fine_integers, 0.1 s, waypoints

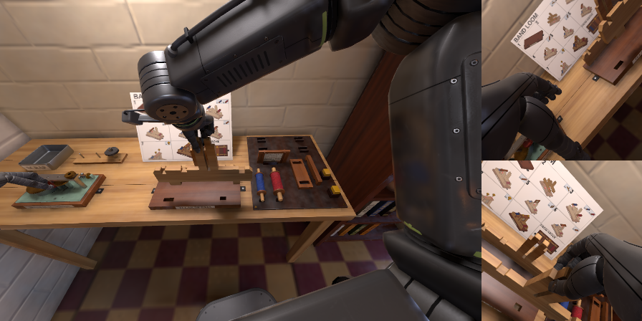R 463 11 271, -4 -1 -100, 97 -24 -3, 9, tips 12 29 105, 19 51 103, 3 51 101, -8 34 55, -18 33 49. L 402 381 236, 0 0 -100, -91 42 0, 81, tips 13 10 103, 18 -89 104, 3 -90 105, -11 -90 102, -24 -88 86. Base. Head -14 46. Camera 131 -17 541, 67 -17 -72, -25 -97 0
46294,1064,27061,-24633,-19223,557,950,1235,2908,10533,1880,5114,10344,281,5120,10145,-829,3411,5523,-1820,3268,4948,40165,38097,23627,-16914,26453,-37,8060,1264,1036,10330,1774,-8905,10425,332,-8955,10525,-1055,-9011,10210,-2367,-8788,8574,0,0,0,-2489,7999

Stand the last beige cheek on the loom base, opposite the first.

46696,4348,23722,-24459,-19705,15,0,1232,4206,10127,1829,4578,10160,327,4590,9893,-833,3418,5449,-1801,3269,4950,40161,38068,23636,-16911,26456,-49,8060,1264,1036,10330,1774,-8905,10425,332,-8955,10525,-1055,-9011,10210,-2367,-8788,8574,-7,-17,2,-2480,7999
